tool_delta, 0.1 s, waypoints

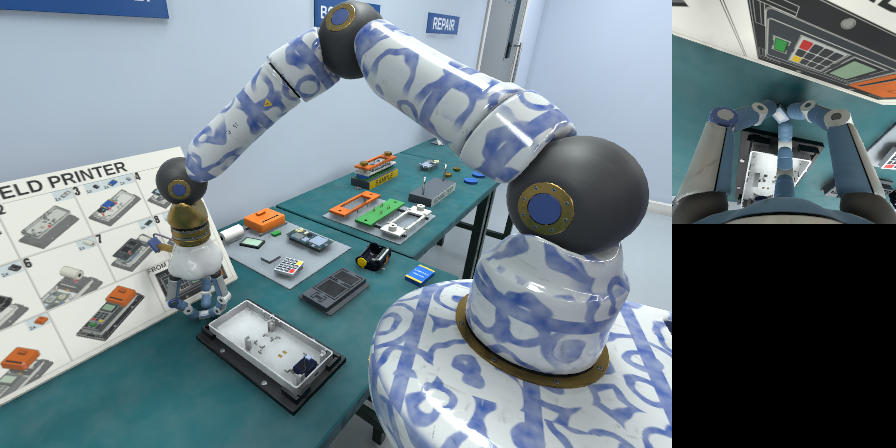R -237 452 534, -1 100 1, 79 0 62, 17, tips 0 -19 146, 11 7 144, -15 10 145. Base. Camera 469, 1 45 89, 100 -2 0

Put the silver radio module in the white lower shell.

R500500492500499499483t500505498i500500500m503495498 B500500500
